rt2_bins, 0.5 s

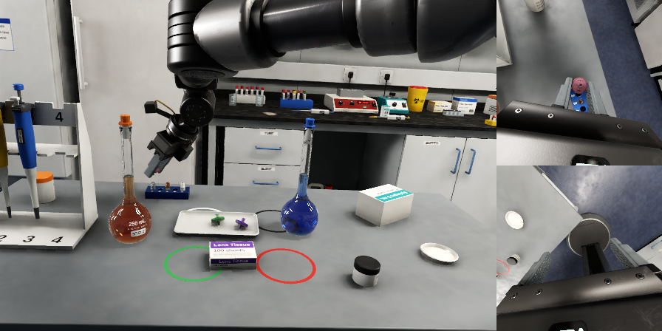R 313 45 225, 0 0 -100, 0 -100 0, 110. L 272 914 70, -6 58 -81, 99 12 1, 27. Camera -331 315 368, 83 47 -32, 51 -86 6

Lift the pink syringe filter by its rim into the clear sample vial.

0 128 128 128 128 128 128 0 126 130 114 129 128 128 198
